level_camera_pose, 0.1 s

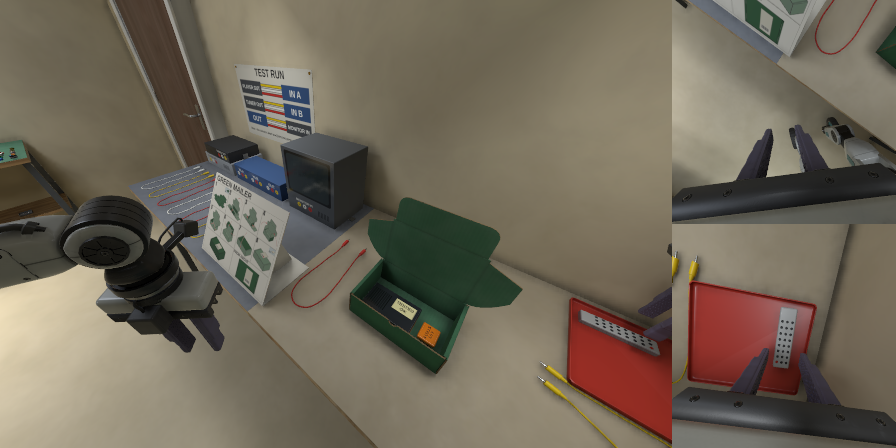R 720 493 258, 2 100 3, 62 -3 78, 56. L -237 413 181, 0 100 0, 100 0 5, 40. Base. Camera 575, 0 62 78, 100 0 0
R680623315502600503562497578056 L441603295500600500600500505040 B500500500

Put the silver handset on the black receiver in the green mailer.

R680630315503600503561496579056
